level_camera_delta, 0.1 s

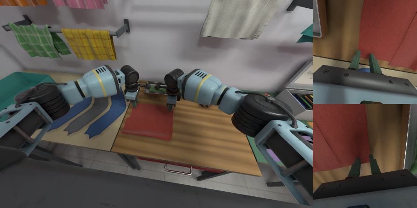R 84 500 395, 1 100 -1, 16 1 99, 26. L -129 502 426, -1 100 -1, -15 -1 -99, 26. Base. Head 8 50. Camera 1308, 0 77 64, 100 0 0

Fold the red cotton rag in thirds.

R500506500 L500506500 E500499
